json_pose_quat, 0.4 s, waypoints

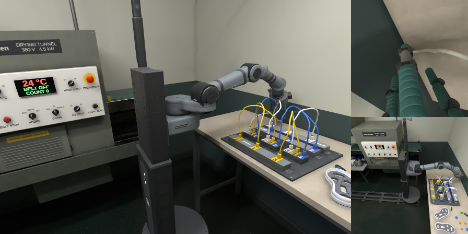R 798 -49 928, 55 26 -79, -72 -34 -61, 63. Base. Camera -355 -874 1385, 39 86 -34, 90 -43 -5
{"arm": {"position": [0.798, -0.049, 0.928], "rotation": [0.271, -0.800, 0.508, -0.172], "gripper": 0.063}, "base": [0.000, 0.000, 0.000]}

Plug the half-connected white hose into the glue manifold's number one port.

{"arm": {"position": [0.833, -0.032, 0.877], "rotation": [0.319, -0.788, 0.488, -0.200], "gripper": 0.027}}
